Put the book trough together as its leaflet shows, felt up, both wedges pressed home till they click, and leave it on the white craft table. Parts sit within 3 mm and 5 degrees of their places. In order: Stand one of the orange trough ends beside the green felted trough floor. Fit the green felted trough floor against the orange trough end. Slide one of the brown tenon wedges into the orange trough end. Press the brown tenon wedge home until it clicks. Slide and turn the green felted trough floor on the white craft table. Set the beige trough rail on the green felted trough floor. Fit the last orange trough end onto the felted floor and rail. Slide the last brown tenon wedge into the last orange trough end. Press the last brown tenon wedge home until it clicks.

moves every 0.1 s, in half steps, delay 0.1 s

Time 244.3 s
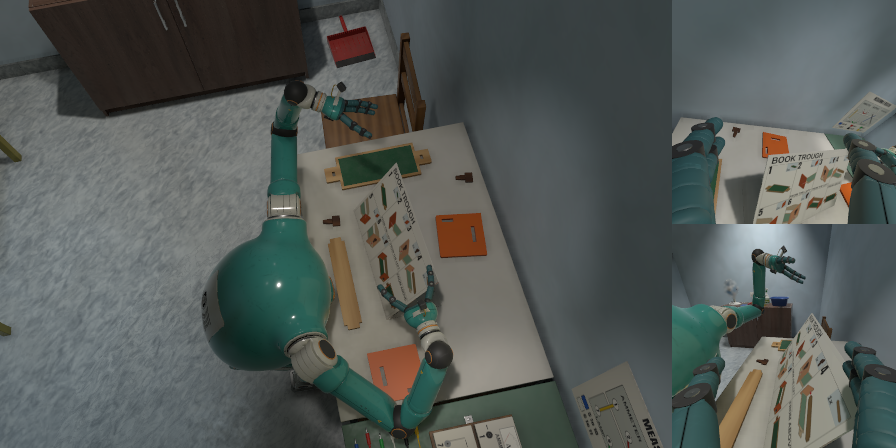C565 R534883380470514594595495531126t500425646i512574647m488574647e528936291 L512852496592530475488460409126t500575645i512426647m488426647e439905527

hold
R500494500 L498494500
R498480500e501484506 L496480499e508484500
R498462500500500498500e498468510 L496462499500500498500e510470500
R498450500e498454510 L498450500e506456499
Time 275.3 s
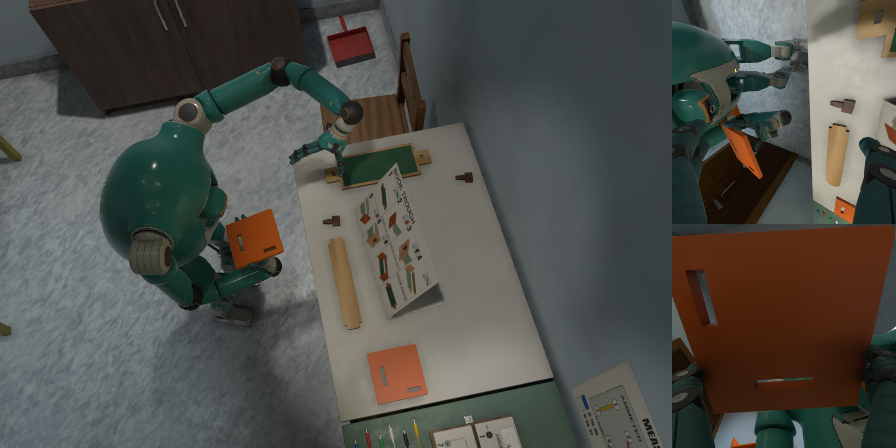C565 R412909425482402498467504594126t500412637i512586639m488586639e355955396 L469894483450581470586551495126t500588637i512413639m488413639e444856550

R493516505512444515500e483500496 L506516515502518486500
R493516505512444515500e481500492 L506516517502518484500
R493516505514444516500e478500488 L506518515502518484500
R493516505514444514500 L506516515502518486500
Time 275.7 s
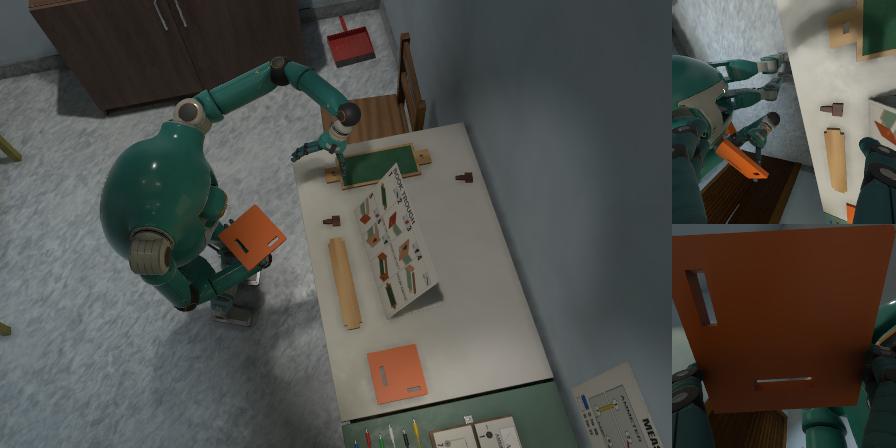C565 R410913426499401483430489571126t500412637i512586639m488586639e352955395 L471898487456587478590541484126t500588637i512413639m488413639e443856551

R493516505514444514500 L508516515502518486500
R497516510514444516500 L508518515502520486500
R504516518514446518500 L506518515502520484500
R516516530514448520500 L506516515502520484500
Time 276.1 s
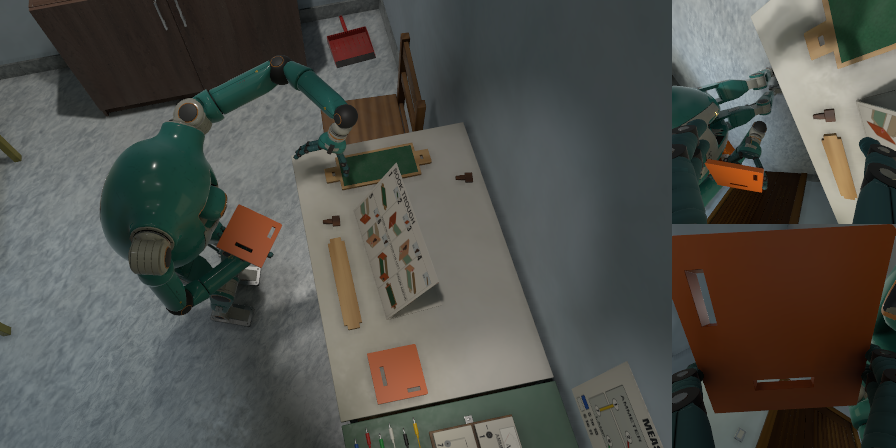C565 R410918428523406476409470529126t500412637i512586639m488586639e346955391 L472902491465593487590530470126t500588637i512413639m488413639e442856552

R523516540515448522500 L508518517502520484500
R527514545517448524500e504500498 L508520517502522484500
R530514549517446524500 L508520517502522484500
R530516549517448524500 L508518517502520484500
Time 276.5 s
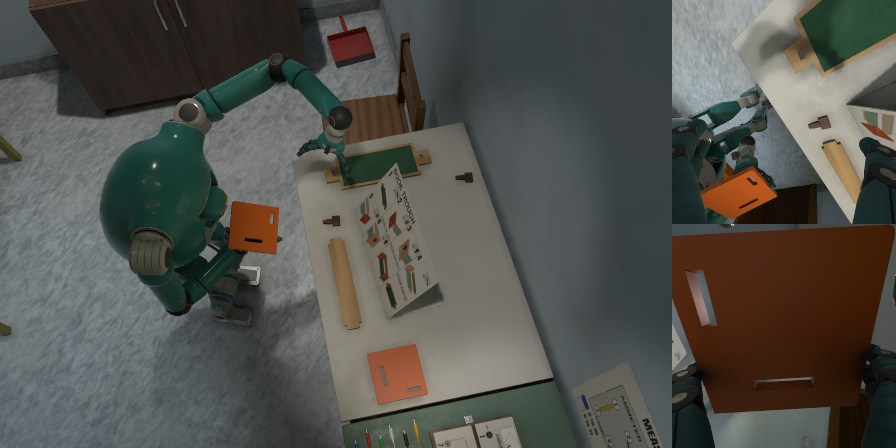C565 R416921437546414479411455493126t500411637i512586639m488586639e346955391 L474906494473596493588521457126t500588637i512413639m488413639e442856554

R530516547517448524500 L506518519502520482500
R530514549515448526500 L506520519502522482500
R530514547515448526500 L506520517504522483500e490498517
R530514547517448524500t500526511i500479509m500480508 L506520517504522483500e488492518
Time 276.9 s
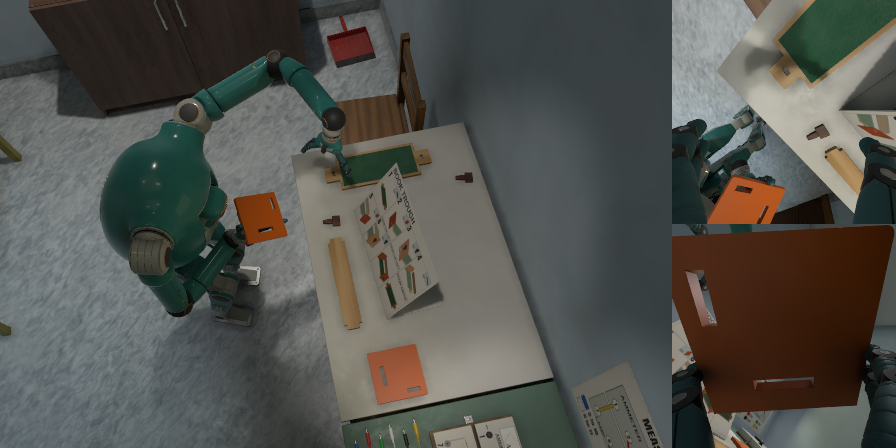C565 R424926449570429493436442450126t500411637i512586639m488586639e347955389 L476911499487599499581510442126t500588637i512413639m488413639e439857559

R532516547517448524500 L508518517502522484500e488500520
R534514546515448526500 L508520519502522482500e486504522
R532514547517448528500 L506524519502522482500
R532504547520454530500 L507520521502524482500
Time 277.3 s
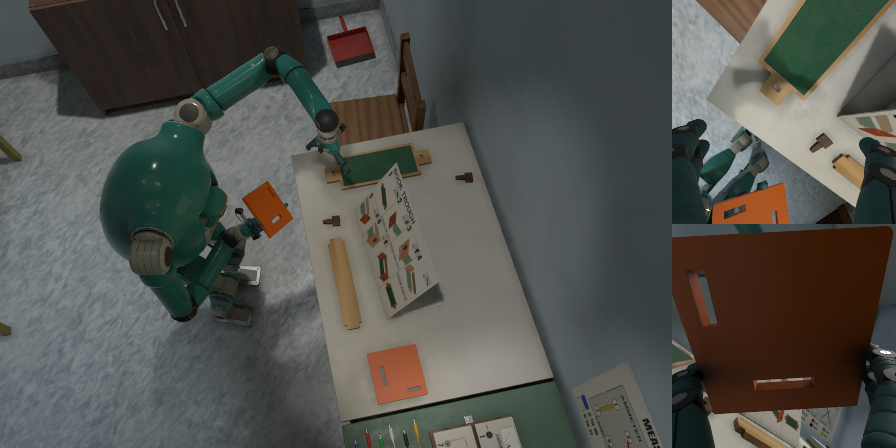C565 R431929460581443514472442424126t500411637i512586639m488586639e353953384 L478915503501600502571501429126t500588637i512413639m488413639e436857564

R532500551522460536500e518502498 L507526523504526479500
R532488553525468541500e504506520 L507528527503530475500
R530480553525474545500e485508542 L507532529503532475500
R530476553526476547500e477508557 L508530531503532473500
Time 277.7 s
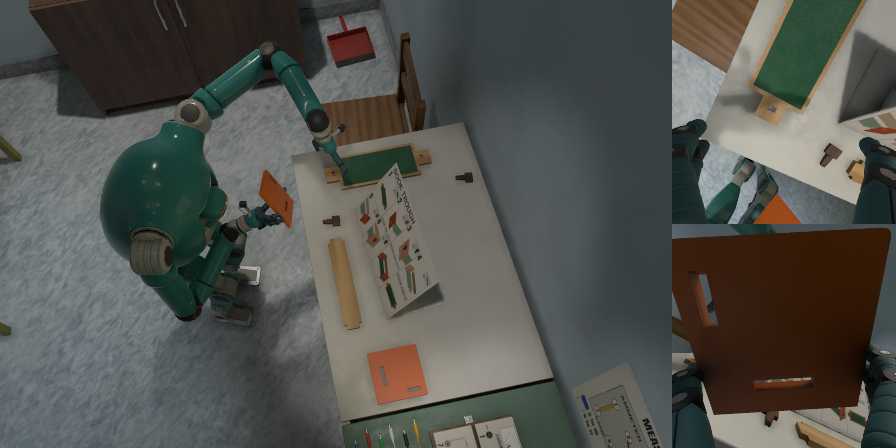C565 R438928472590465528510455411126t500412637i512586639m488586639e354954389 L481921509518598503553492415126t500588637i512413639m488413639e431858571

R532476553526476549500e485508564 L506532532503532473500
R534474550528478549500e511504561 L506532532503534473500
R532476551526478547500e542498547 L509532529503534475500
R528480547521480542500 L515534526502528484500
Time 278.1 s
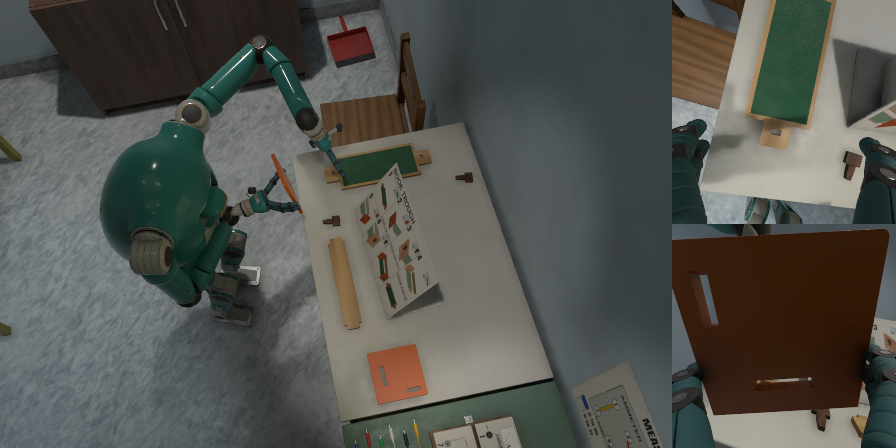C565 R445924483592492539537482409126t500412637i512586639m488586639e356955401 L483928515537593498527487405126t500588637i512413639m488413639e423860579

R516488532513486529500 L518536520503524494500
R505496511506494513500 L514522512502514498500
L502506504
hold
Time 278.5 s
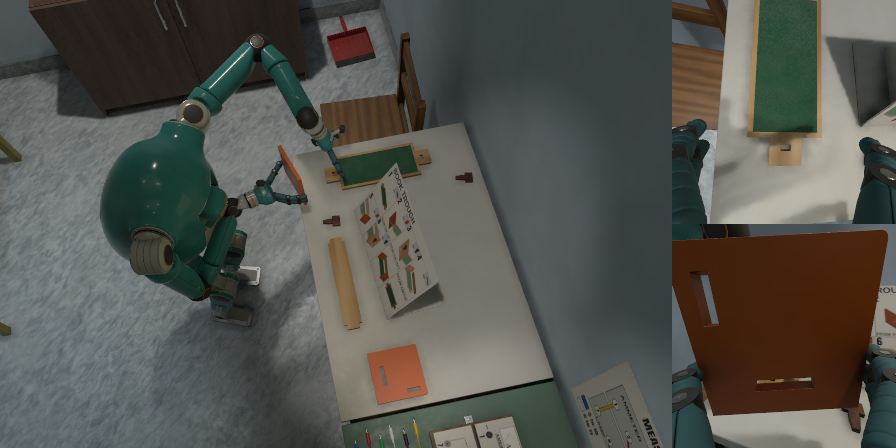C565 R447922488590501544544494411126t500412637i512586639m488586639e362954403 L485933518540592495516488402126t500588637i512413639m488413639e421862581

hold
L510510499503500508500
L520518498504500516500
R502500500 L531526492503500526500
